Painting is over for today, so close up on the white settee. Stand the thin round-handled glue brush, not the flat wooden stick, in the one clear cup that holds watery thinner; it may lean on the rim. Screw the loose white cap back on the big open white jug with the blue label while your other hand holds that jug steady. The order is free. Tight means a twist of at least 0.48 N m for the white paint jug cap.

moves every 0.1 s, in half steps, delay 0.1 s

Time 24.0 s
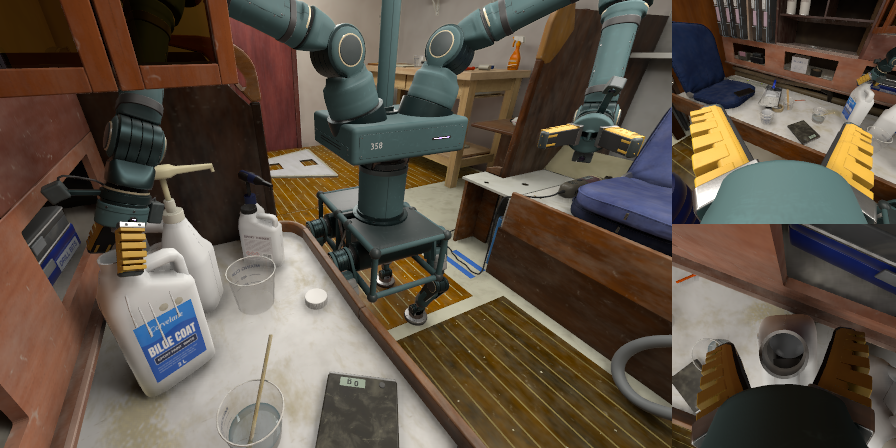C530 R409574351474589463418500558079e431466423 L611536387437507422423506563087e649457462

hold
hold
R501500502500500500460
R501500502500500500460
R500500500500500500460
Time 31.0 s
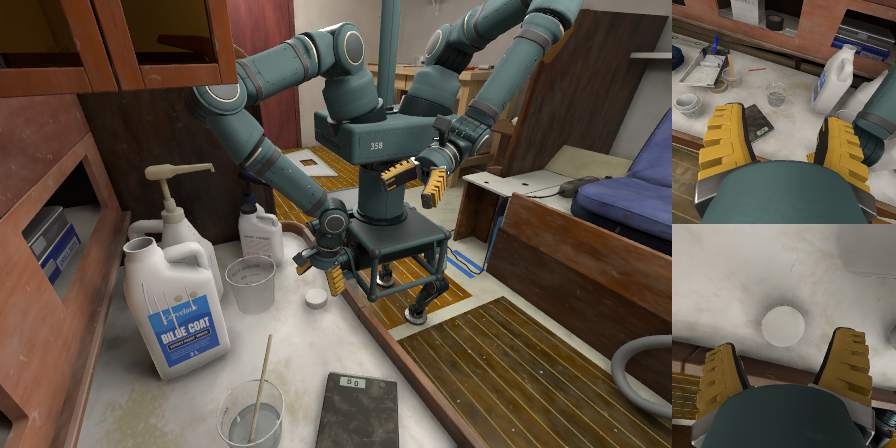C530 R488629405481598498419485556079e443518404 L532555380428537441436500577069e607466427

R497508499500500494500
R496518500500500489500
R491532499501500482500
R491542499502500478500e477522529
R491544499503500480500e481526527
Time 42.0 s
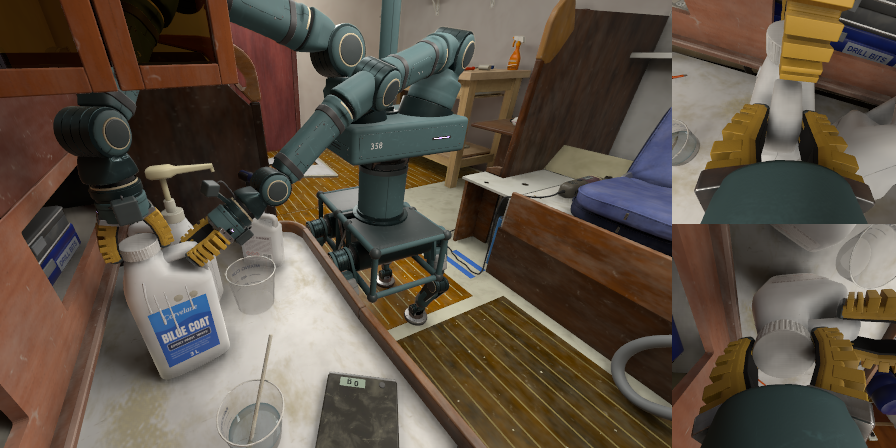C530 R414573361500600501583499555054e432468421 L431582372428546449442500581030e522516443

R499504496498608501500
R499502496500610500500
R499502496500610500500
R499502496501608502500e508498493
R499502496501606502500
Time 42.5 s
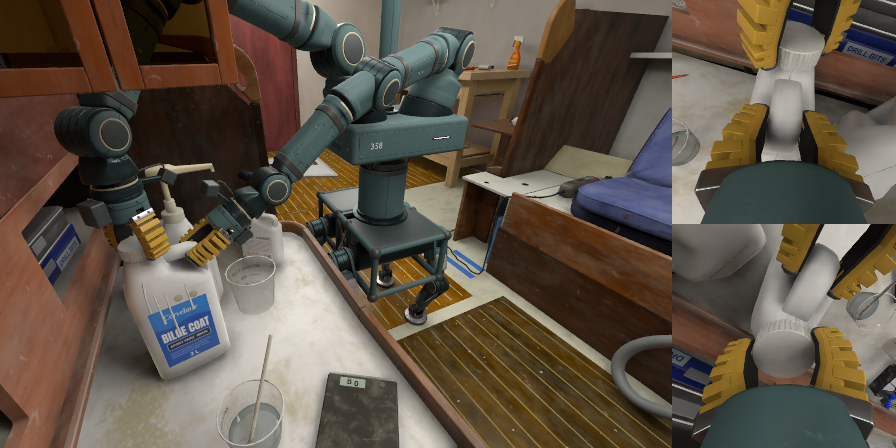C530 R414573361501600500590499456054e437466417 L431582372428547449442500581030e522516443

R497504497500606500500e500502500
R497504497500606500500e496504501
R497504497500606500500e498504501
R497504497501604502500e503502497
R497502499501594502500e498502501
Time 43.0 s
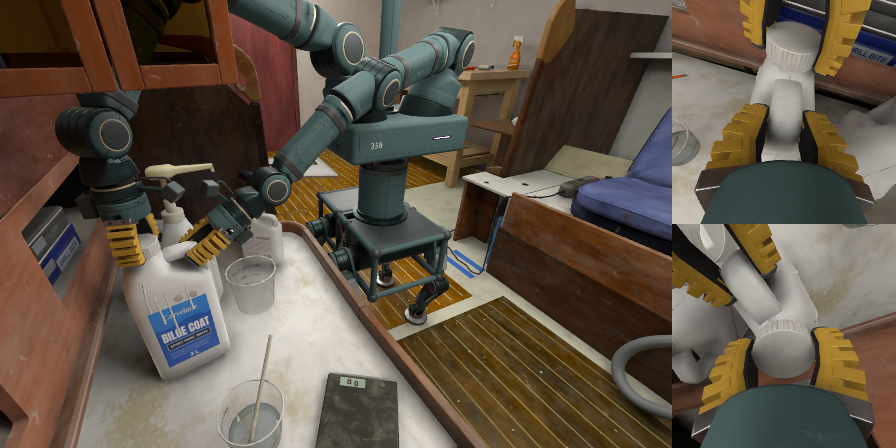C530 R415573361501600500521500402054e437466417 L431582372428547449442500581030e522516443

R497502499500582500500e491506506
R497502499500564500500e488508509
R497502499500546500500
R497502499500530500500e491506506
R497502499500524500500
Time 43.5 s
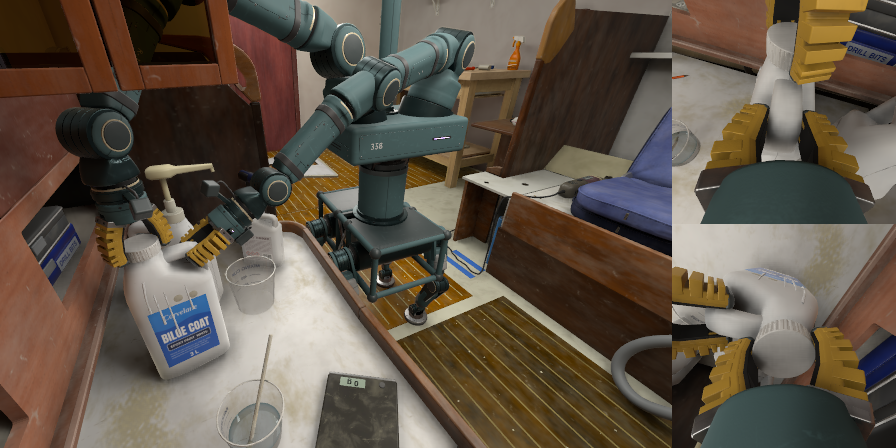C530 R414573361500600500447500415054e436466418 L431582372428546449443501582030e522516442

R499502496500520500500
hold
hold
R500500500500500500500 L500500500500500500500
hold
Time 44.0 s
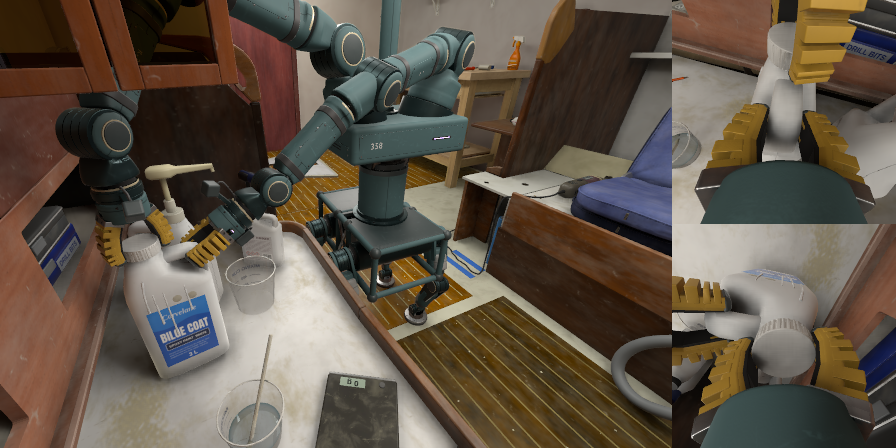C530 R414573361500600500440500420054e435466418 L431582372427546449443501582030e523516442

hold
hold
hold
R500500500 L500500500500500500500
hold
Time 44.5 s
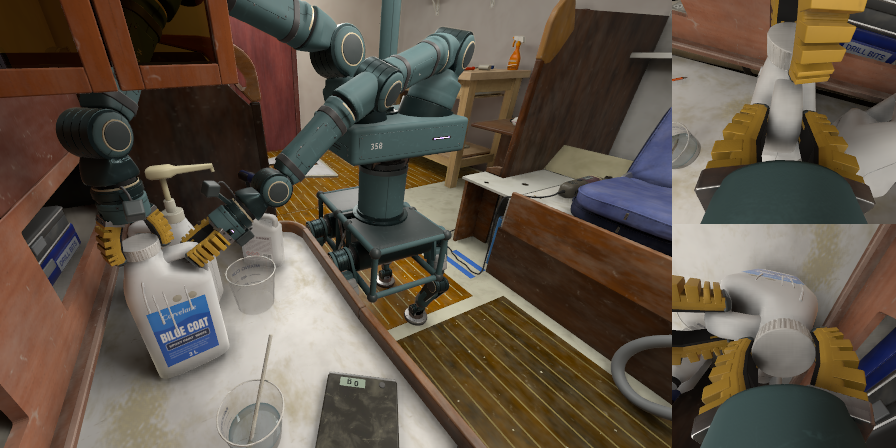C530 R414573361500600500440500420054e435466418 L431582372427546450444501583030e523516442

hold
hold
R500500500500500500523 L500500500500500500540
L500500500500500500540
L500500500500498500540
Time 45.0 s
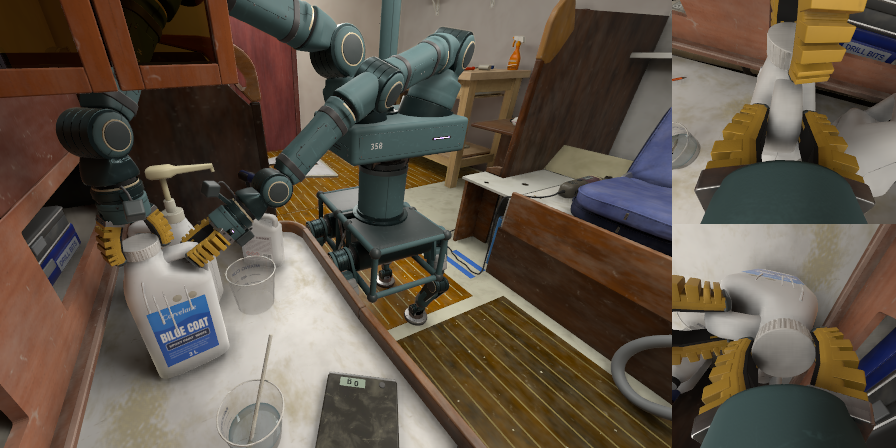C530 R414573361500600500440500420054e435466419 L431582372427546450444501583030e523516441

L500500500500498500540
L499498498498500501536
hold
L500500500500500500500
hold
